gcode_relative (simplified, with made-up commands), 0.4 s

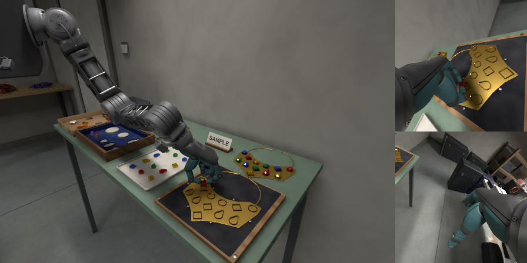R 383 70 203, 0 0 -100, 100 0 0, 96, tips 15 -12 123, 21 106 124, 4 106 125, -13 107 122. L 528 545 29, -1 0 -100, -40 -91 1, 5, tips 18 -32 107, 19 -59 109, 6 -45 63, -10 -43 56. Base. Camera 948 322 394, -83 40 -39, 44 90 -2

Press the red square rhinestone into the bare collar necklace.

T2 G91 G1 X2.3 Y-1.3 Z-5.9 A0.0 B0.0 C1.2 S0.0
